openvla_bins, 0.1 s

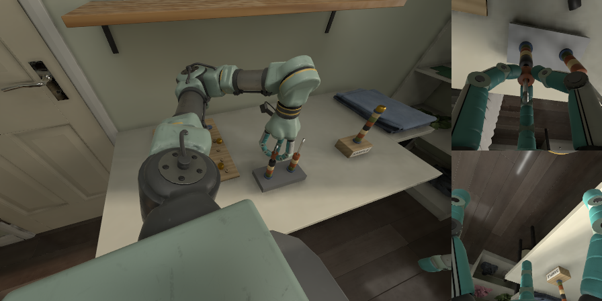R 408 190 267, 0 70 72, -38 -66 64, 142, tips 0 -82 147, 71 41 147, -71 41 147. L 158 7 550, 0 70 72, 53 -61 59, 17, tips 0 15 146, 14 -8 146, -15 -9 146. Base. Head 67 46. Camera 552, 0 -70 -72

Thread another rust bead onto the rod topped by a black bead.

128 128 128 128 128 128 255 128 128 128 128 128 128 128 128 128 128 128 128 128 128 128 6 128 131 129 132 126 130 124 126 130 128 128 128 128 128
